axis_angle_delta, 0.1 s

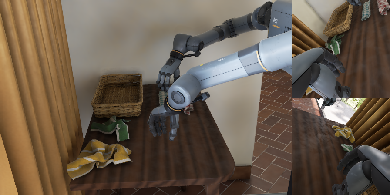R 519 -194 141, 0 0 -100, 72 69 0, 33, tips 17 22 123, 26 72 125, 6 71 124, -15 72 121. L 574 200 136, 0 0 -100, -53 85 0, 33, tips 17 -22 124, 26 -72 125, 6 -72 124, -15 -72 121. Base. Camera 646 1064 648, -1 -92 -40, -100 3 -4

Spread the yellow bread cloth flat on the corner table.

right position: 2.0 3.7 -0.3; rotation: -0.02 0.02 1.00 4.7; gripper: 3.3; thumb: 0.0 0.0 0.0; index: 0.0 0.0 0.0; middle: 0.0 0.0 0.0; ring: 0.0 0.0 0.0
left position: 1.5 0.5 -0.5; rotation: 0.15 -0.01 -0.99 3.8; gripper: 3.3; thumb: 0.0 0.0 0.0; index: 0.0 0.0 0.0; middle: 0.0 0.0 0.0; ring: 0.0 0.0 0.0
base: 0.0 0.0 0.0
